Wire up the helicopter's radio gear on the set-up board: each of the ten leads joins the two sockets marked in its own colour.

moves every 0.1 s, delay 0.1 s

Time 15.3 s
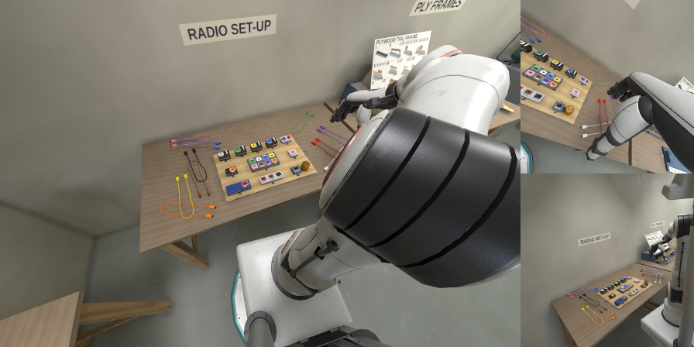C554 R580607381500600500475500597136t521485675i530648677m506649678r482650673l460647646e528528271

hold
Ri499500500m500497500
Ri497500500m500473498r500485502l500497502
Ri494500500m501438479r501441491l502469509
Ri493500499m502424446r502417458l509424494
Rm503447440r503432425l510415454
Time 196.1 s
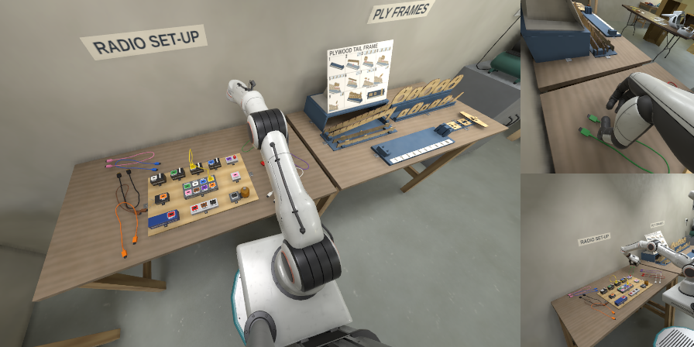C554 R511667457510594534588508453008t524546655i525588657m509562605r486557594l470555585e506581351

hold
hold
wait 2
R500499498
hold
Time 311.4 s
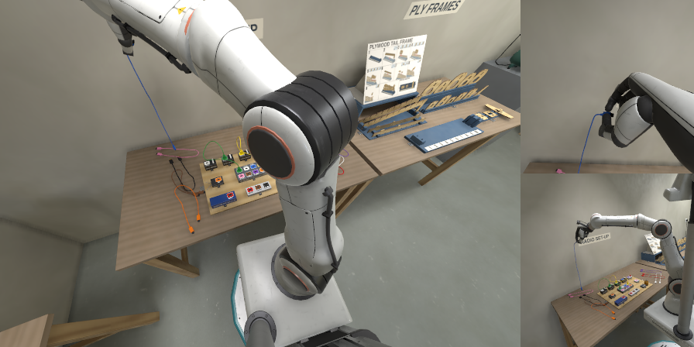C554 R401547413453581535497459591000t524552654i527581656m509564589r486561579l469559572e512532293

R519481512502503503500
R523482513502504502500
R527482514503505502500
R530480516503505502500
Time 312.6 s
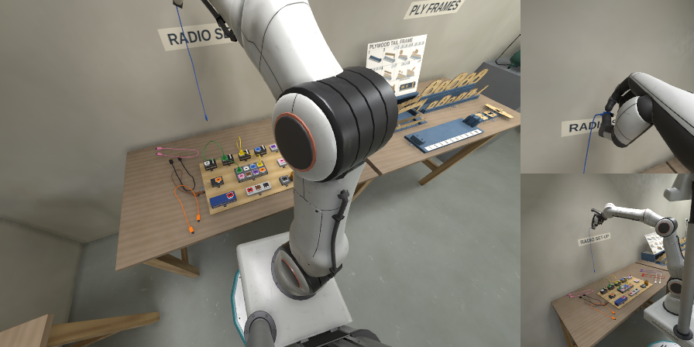C554 R447526439460573555524451584000t524552654i527581656m509564589r486561579l469559572e520531293

R551504519499509499500
R549509518498509498500
R545515517498508498500
R542520515497508498500
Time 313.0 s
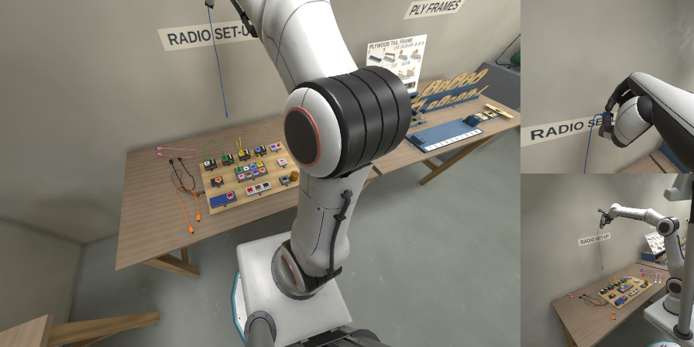C554 R468530448468576557534453582000t524552654i527581656m509564589r486561579l469559572e523530294

R538524513496507498500
R535527512495507498500
R535530512495507497500
R535531513495506497500
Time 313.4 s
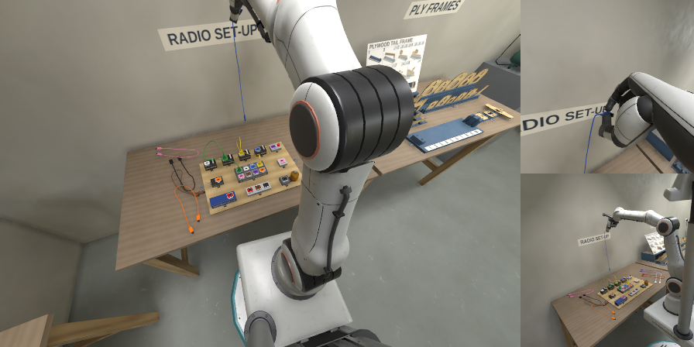C554 R485543454475580554541458581000t524552654i527581656m509564589r486561579l469559572e524531296

R536533514495506498500
R534534514495506498500t503508496
R531534512494506498500
R525533510494505498500
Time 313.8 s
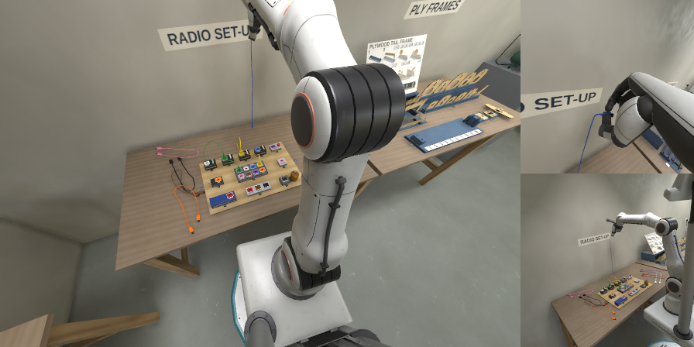C554 R499559460482585549546464581000t526552654i527581656m509564589r486561579l469559572e525532301

R520530508495504498500
R516528506496503498500
R513523505497502499500
R514519506497502499500
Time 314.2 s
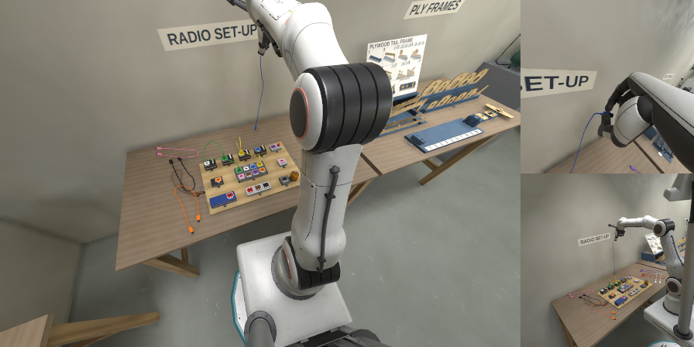C554 R506570463485589544549468581000t526552654i527581656m509564589r486561579l469559572e525533304

R516516507497503499500
R514513506498503499500t500508497
R512509505499502499500
R509505503
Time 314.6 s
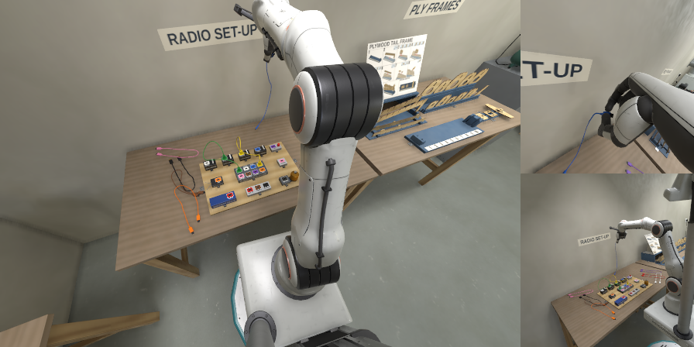C554 R513578467488590541552470580000t526552655i527581656m509564589r486561579l469559572e525535309

R505502501500501500500
hold
R500499499
hold
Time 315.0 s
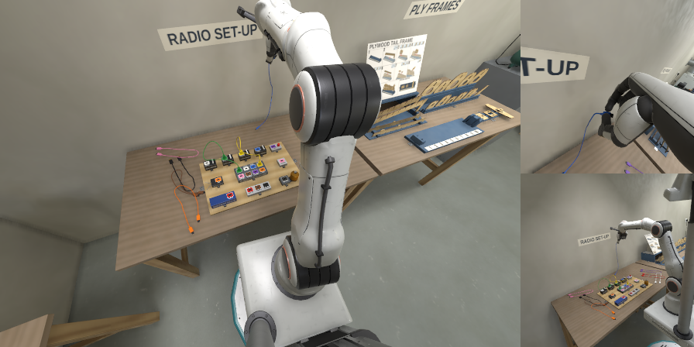C554 R514579467489591541552470580000t525552655i527581656m509564589r486561579l469559572e525536310

hold
hold
hold
R500499498
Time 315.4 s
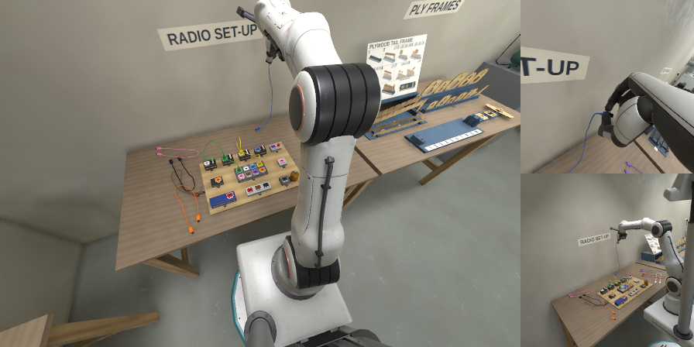C554 R514579467489591541552470580000t525552655i527581656m509564589r486561579l469559572e525536310

hold
R500499499
hold
hold
R501509499498500500500
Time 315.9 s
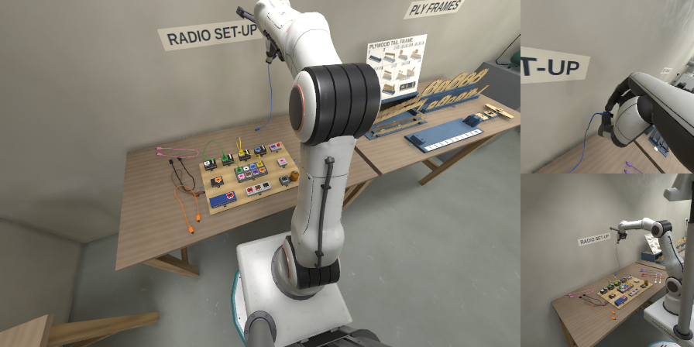C554 R514579467489591541552470580000t525552655i527581656m509564589r486561579l469559572e525536310

R504520500497501500500
R516526506496503499500
R529524510497504499500
R537521512498505500500
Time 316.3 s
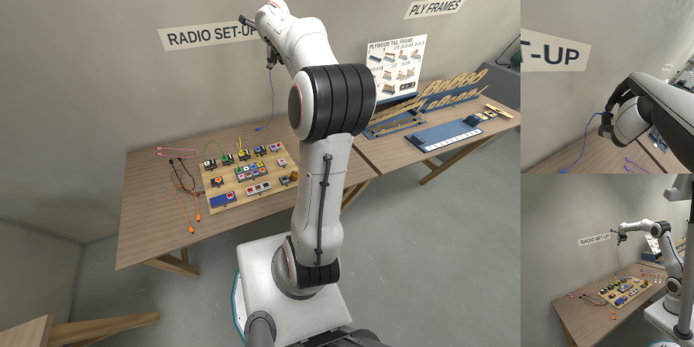C554 R519588469491593537554474580000t525552655i527581656m509564589r486561579l469559572e526538315

R539517511498506500500
R537514511499506500500
R534514511500505500500
R526510508500504499500
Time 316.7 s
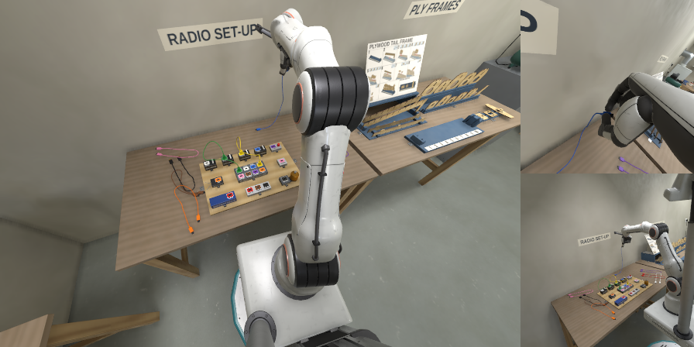C554 R533595474493594535560476576000t525552655i527581656m509564589r486561579l469559572e528541320

R517506505500503499500
R508502502
hold
hold
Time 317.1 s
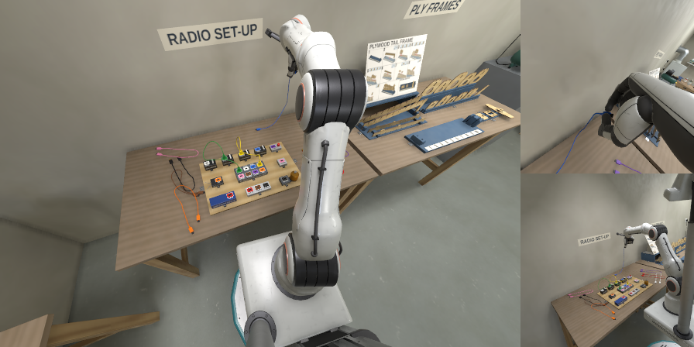C554 R541599477495594534563476574000t525552655i527581656m509564589r486561579l469559572e530543324

hold
B500499500
B501490500
B503475500
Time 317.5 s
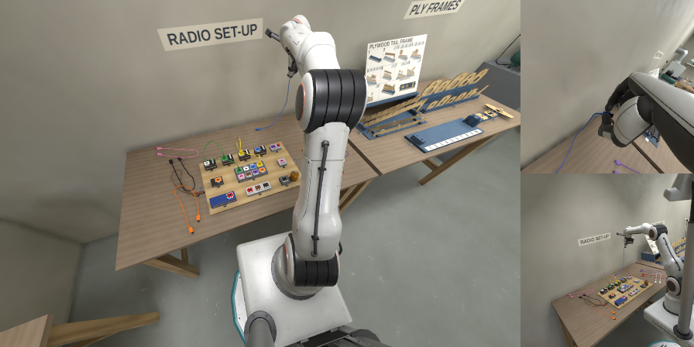C554 R541599477495594535563476574000t525552655i527581656m509564589r486561579l469559572e530543324

B504461500
B505454500
B505456500
B504466500
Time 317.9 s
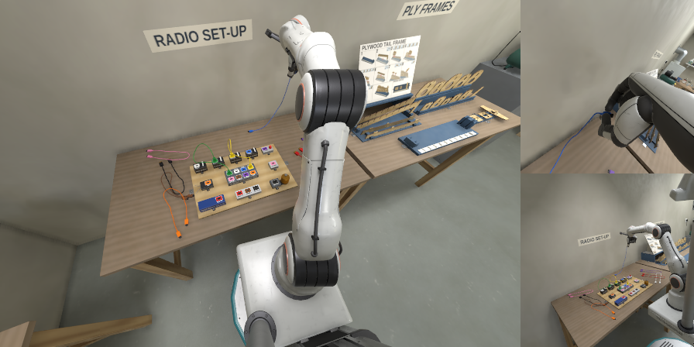C554 R541599477495594535563476574000t525552655i527581656m509564589r486561579l469559572e532543324

Rt500508496 B502482500
hold
hold
hold
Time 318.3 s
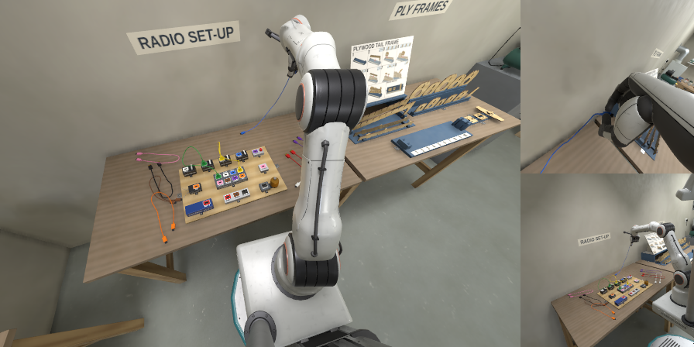C554 R541599477495594535563476574000t525552655i527581656m509564589r486561579l469559572e530543323

hold
hold
hold
hold
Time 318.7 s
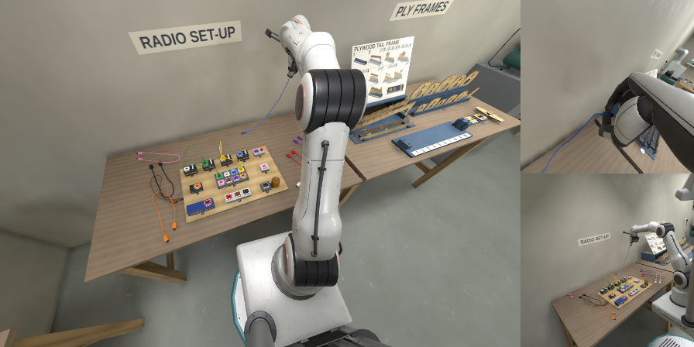C554 R541599477495594535563476574000t524552655i527581656m509564589r486561579l469559572e530543324

R500501499
R501511499498500500500
R503523499496501500500
R505536500495504502500
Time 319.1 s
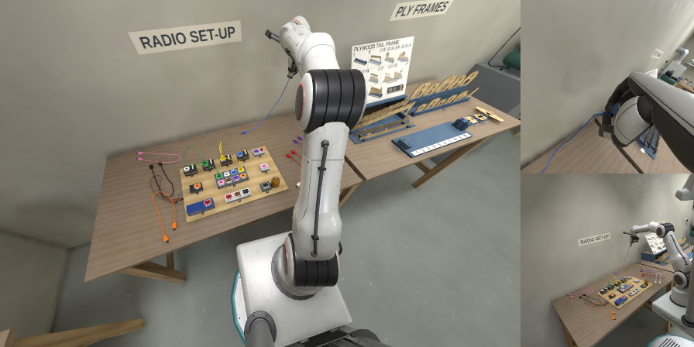C554 R542602477495594533563478574000t524552655i527581656m509564589r486561579l469559572e530544325

R506546499495507503500
R506550498494509503500
R505548496494510503500
R504548493494510502500
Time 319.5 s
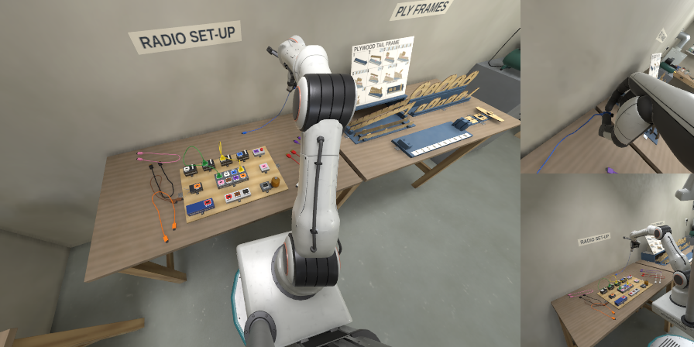C554 R544623476494597525572487568000t524552655i527581656m509564589r486561579l469559572e530550333

R503548489495511501500
R502547485494511501500
R500545481494510500500
R499545478494509500500
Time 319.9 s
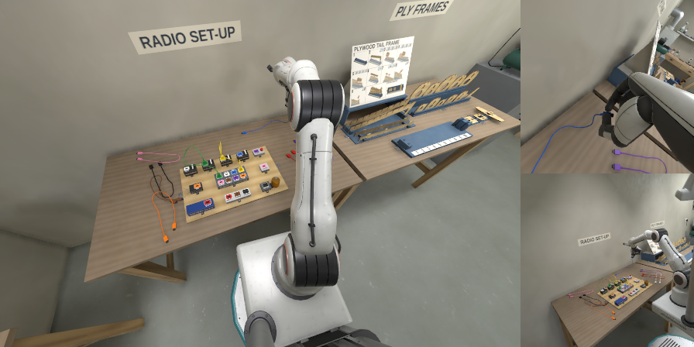C554 R545644471495598517582494556000t524552655i527581656m509564589r486561579l469559572e528555338

R497544477493508499500
R495539477493506499500
R492535478493503499500
R494526482494501499500
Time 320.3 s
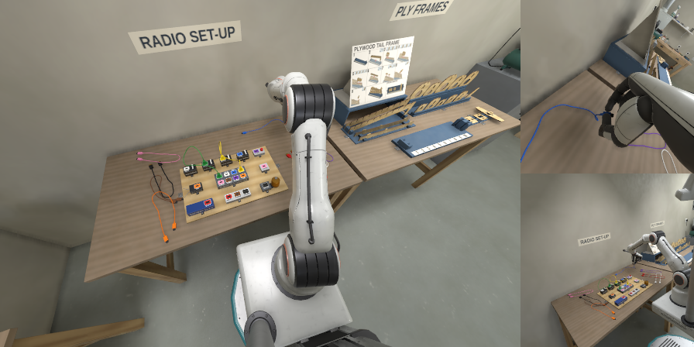C554 R544662462497600510588498548000t524552655i527581656m509564589r486561579l469559572e527558340

R496518487496500499500
R498508493498499500500
hold
hold
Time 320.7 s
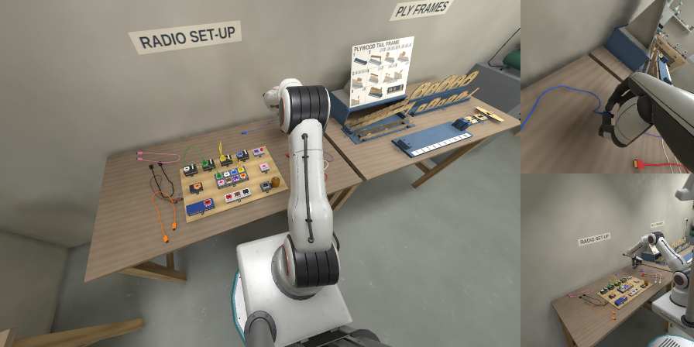C554 R542671456498600504588500548000t524552655i527581656m509564589r486561579l469559572e525559341

hold
hold
hold
R500508499
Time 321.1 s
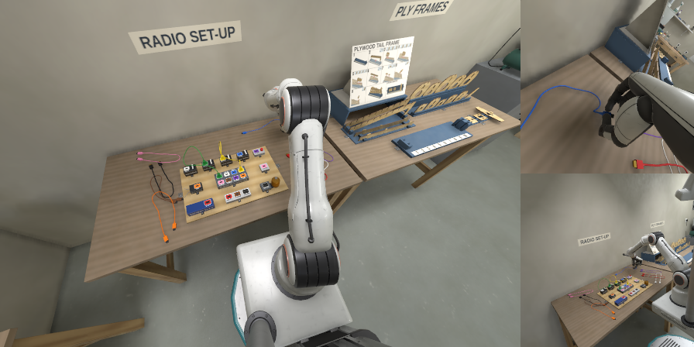C554 R542670456498600503588500548000t524552655i527581656m509564589r486561579l469559572e525559341

R500516499
R500516499
R500511499
R500506499
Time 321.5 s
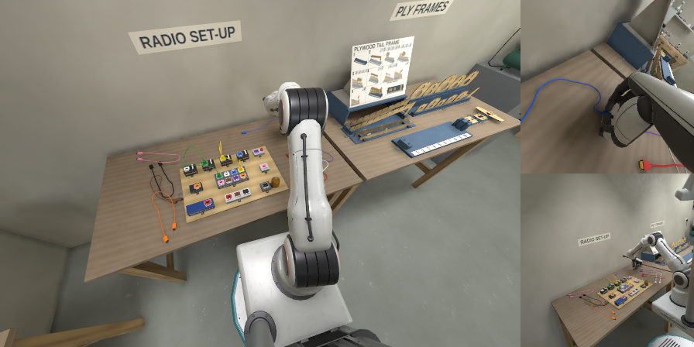C554 R542677456498600503588500548000t524552655i527581656m509564589r486561579l469559572e525562344

R501503499
hold
hold
Rt501506497i500494498
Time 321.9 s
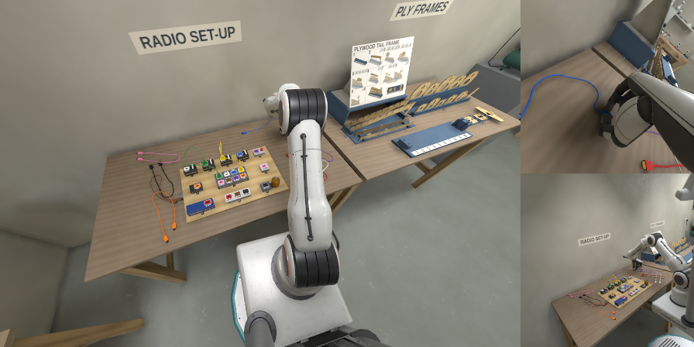C554 R542677456498600503588500548000t524552655i527581656m509564589r486561579l469559572e525562344

Rt500502499i500498499
Rt500499500i500501500
R500500499t500498500
Rt500497500i500502500
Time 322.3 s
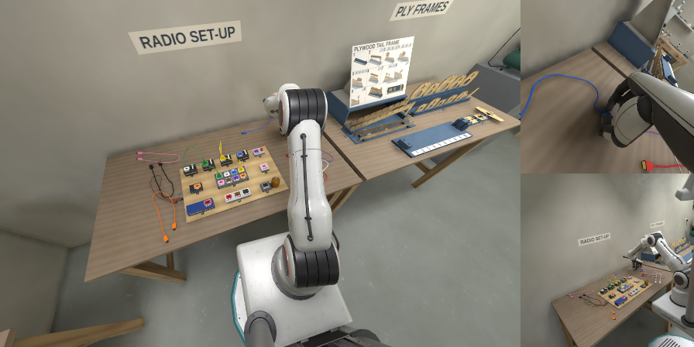C554 R542678456498600503588500548001t524551654i526582656m509564589r486561579l469559572e525562344

Rt500497500i500503500
Rt500496500i499505500m500499503r500499502l500499502
Rm500499508
Rm500499508r500497508l501497507
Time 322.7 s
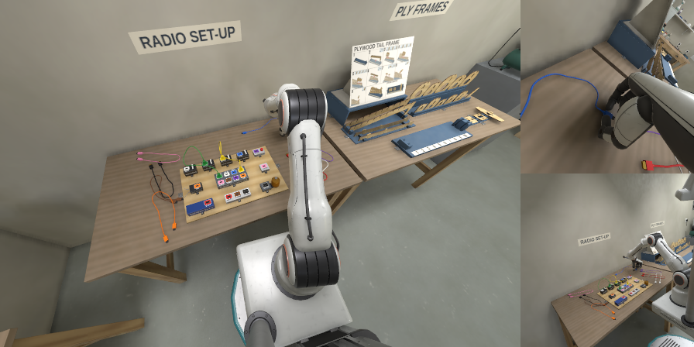C554 R542678456498600503588500548007t524547654i525587656m509563593r486560581l468558574e525562344

Rm500500509r500498506l501499504
Rm500499508l502497505
R500497499m500500503r500500503l501498504
R500494499m500500503l501498504
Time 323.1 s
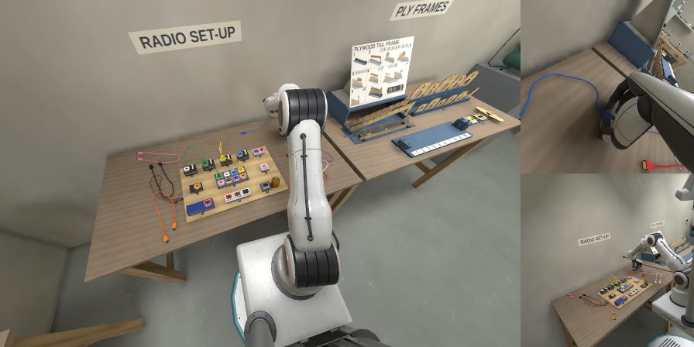C554 R542678456498600503588500548008t524546654i525588657m509562602r486558588l470555580e525562344

R500486499m500500503r500500503
R500478499r500500503l501501502
R500473500r500500503
R500474499r500500503l500501502
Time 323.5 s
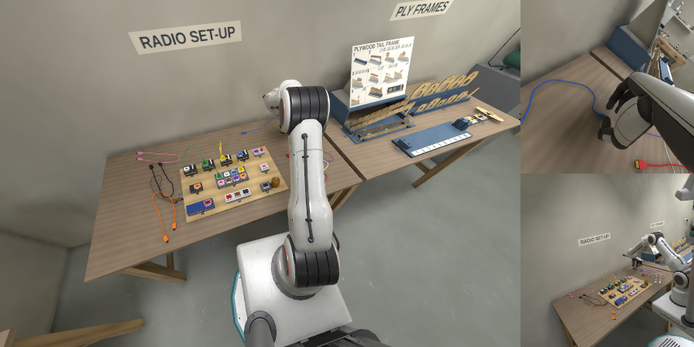C554 R542671456498600504588500548008t524546654i525588657m509562605r486558591l470555583e525560342

R501483499r500499502
hold
hold
hold
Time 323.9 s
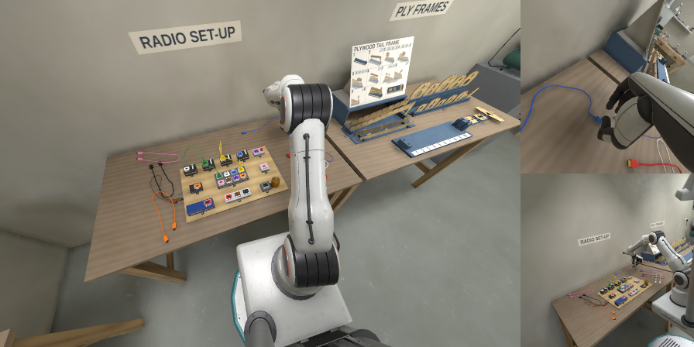C554 R542665456498600503588500548008t524546654i525588657m509562605r486557594l470555585e526557340

R500499499
R499499499
R497499498 B500498500
R496499497 B500496500
R496499497 B501494500
R494499497 B501493500
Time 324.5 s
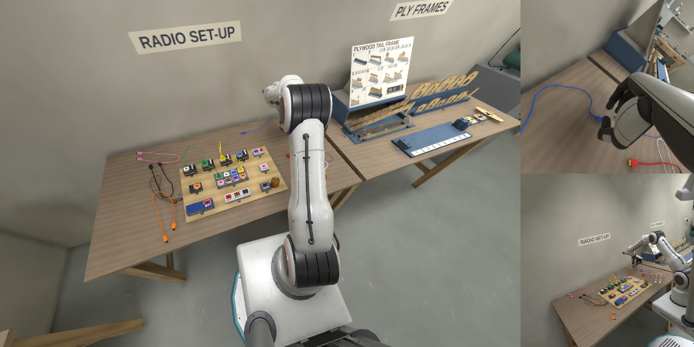C554 R541665455498600503588500548008t524546654i525588657m509562605r486557594l470555585e525557340

R492499497 B501492500
R492499496 B501491500
R491499496 B501489500
R489499495 B501488500
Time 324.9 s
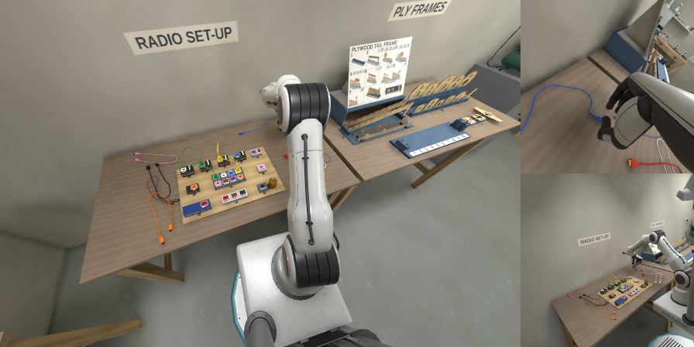C554 R538665454498600504588500548008t524546654i525588657m509562605r486557594l470555585e524556339

R488499495 B501487500
R487499494 B502486500
R487500494 B502486500
R487499494 B502485500
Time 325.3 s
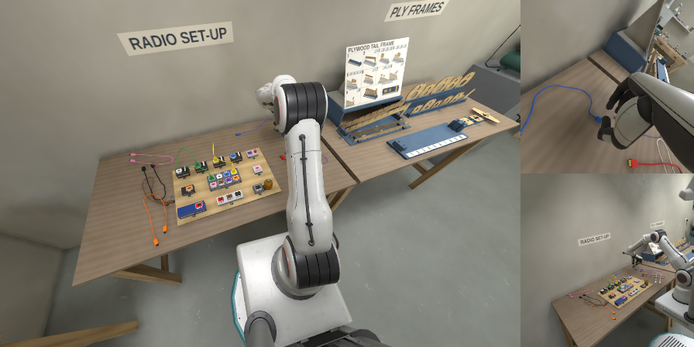C554 R533665452498600504588500548008t524546654i525588657m509562605r486557594l470555585e522555338

R486499494 B501484500
R486499494 B501484500
R485499494 B502484500
R484499494 B502484500
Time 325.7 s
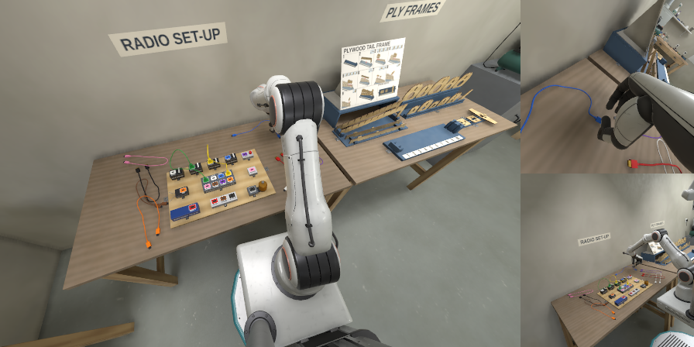C554 R527665450498600504588500548008t524546654i525588657m509562605r486557594l470555585e519555337

R485500494 B502484500
R485499493 B501484500
R486498494 B501484500
R487499494 B502485500
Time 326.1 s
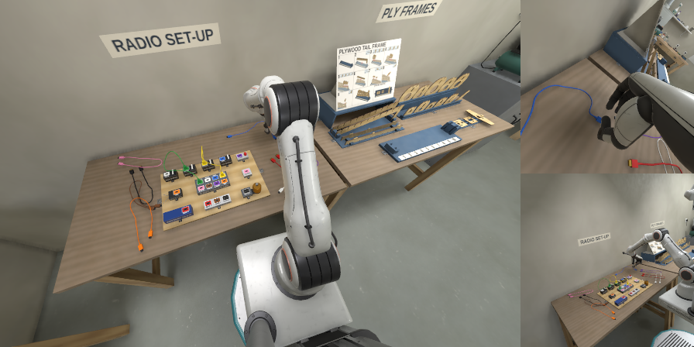C554 R519665447499600504588500548008t524546654i525588657m509562605r486557594l470555585e517554335

R487500494 B502486500
R488500495 B501487500
R490499495 B501487500
R489498495 B501488500
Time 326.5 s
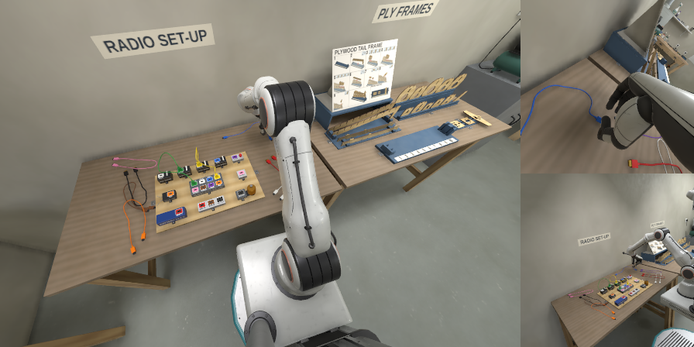C554 R514665445499600503588500548008t524546654i525588657m509562605r486557594l470555585e514554334

R491499496 B501490500
R492499496 B501491500
R493499496 B501492500
R494499497 B501493500
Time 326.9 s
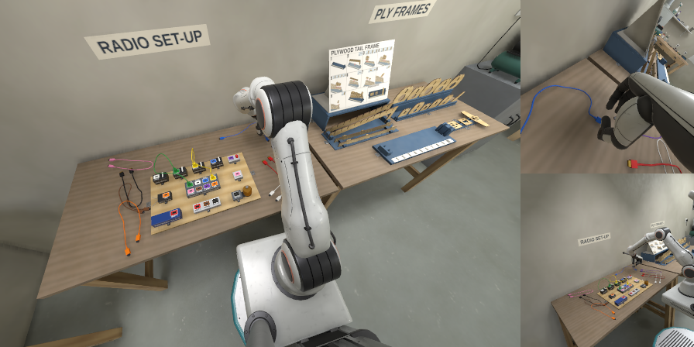C554 R509665444498600504588500548008t524546654i525588657m509562605r486557594l470555585e512553334

R496499497 B501495500
R497499498 B500497500
B500498500
R500499499
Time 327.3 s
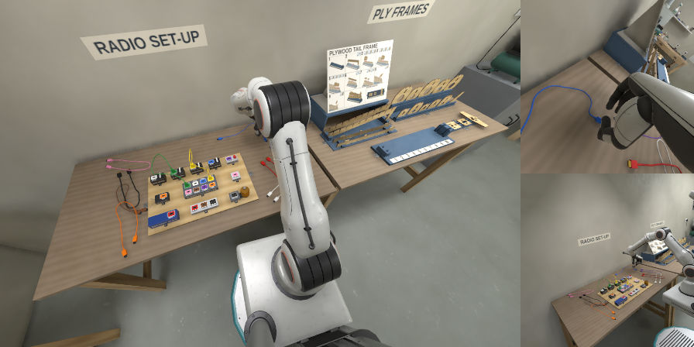C554 R507665443498600503588500548008t524546654i525588657m509562605r486557594l470555585e511553333

hold
hold
hold
R501486499502499500500
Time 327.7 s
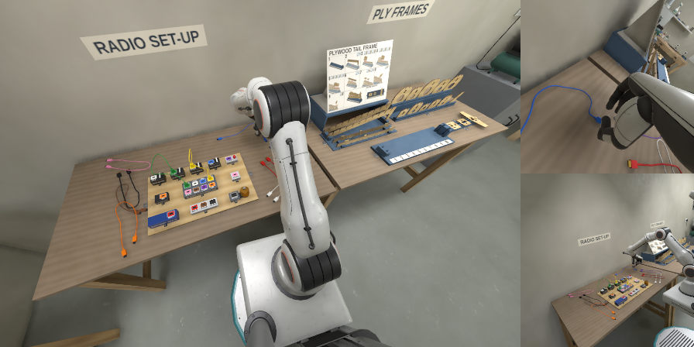C554 R507665443498600503588500548008t524546654i525588657m509562605r486557594l470555585e511553333

R500474499504495500500
R499470499506486499500
R499475500507477497500
R500480501507473496500
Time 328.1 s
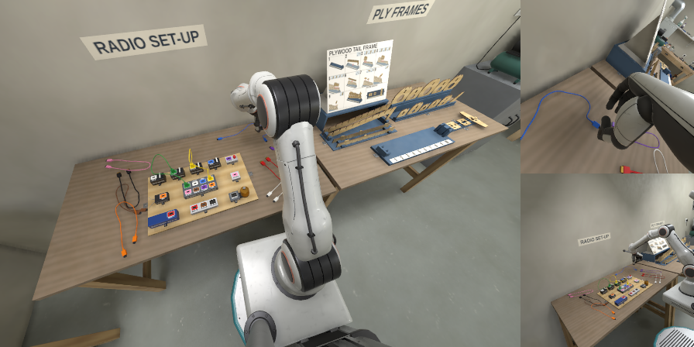C554 R507656443499600510580495560008t524546654i525588657m509562605r486557594l470555585e514548327

R500484501506472496500
R499488501506472496500
R499491501505473496500
R499494500505472497500
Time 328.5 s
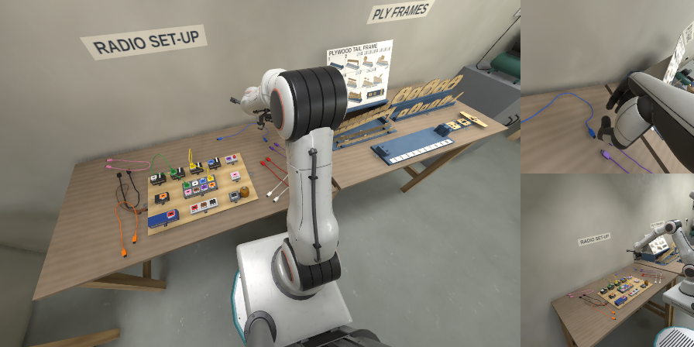C554 R506649445500598518542483589008t524546654i525588657m509562605r486557594l470555585e520539316

R500494501505473497500
R500495501504473497500
R499496501503473497500
R500497502504474497500
